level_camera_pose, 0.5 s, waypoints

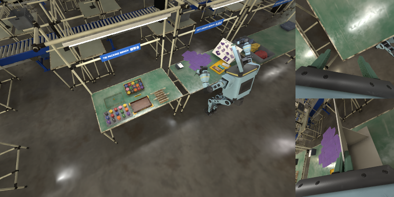R 1508 1448 1999, -69 62 37, 71 50 50, 3. L 726 1455 1274, -10 98 20, 94 15 -30, 80. Base. Camera 2548, -3 85 52, 100 4 0
R877862750431562537571550550003 L682864568490598520594515470080 B500500500

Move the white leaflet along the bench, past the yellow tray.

R877862750430561537571550550000 B501424501
